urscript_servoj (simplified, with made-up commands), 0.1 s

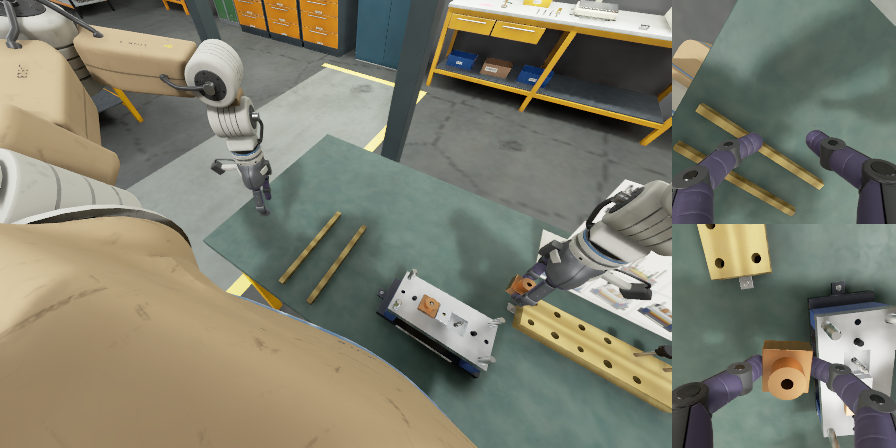R joints 104 16 -113 89 -71 14 -9, 421 -173 184, 0 0 -100, -99 15 0, 31, tips 0 -22 145, 0 25 146. L joints 115 70 -123 123 -77 1 1, 287 417 171, 0 0 -100, 76 65 -1, 36, tips 0 27 146, 0 -26 147. Torso joints 614. Base. Head 35 55. Camera 76 43 632, 47 33 -82, 58 -82 0
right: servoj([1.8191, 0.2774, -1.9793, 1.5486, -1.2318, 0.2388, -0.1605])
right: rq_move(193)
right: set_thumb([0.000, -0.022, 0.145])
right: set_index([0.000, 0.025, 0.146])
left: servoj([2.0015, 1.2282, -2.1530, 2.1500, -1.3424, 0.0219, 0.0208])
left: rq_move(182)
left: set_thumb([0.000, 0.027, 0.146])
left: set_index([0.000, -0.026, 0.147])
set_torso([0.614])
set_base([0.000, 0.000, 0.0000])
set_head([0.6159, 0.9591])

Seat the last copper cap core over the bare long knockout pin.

right: servoj([1.8207, 0.2796, -1.9781, 1.5517, -1.2321, 0.2385, -0.1595])
right: rq_move(223)
right: set_thumb([0.000, 0.010, 0.128])
right: set_index([0.000, -0.023, 0.117])
left: servoj([2.0010, 1.2258, -2.1531, 2.1497, -1.3428, 0.0223, 0.0227])
left: rq_move(181)
left: set_thumb([0.000, 0.026, 0.146])
set_base([0.001, -0.004, 0.0905])
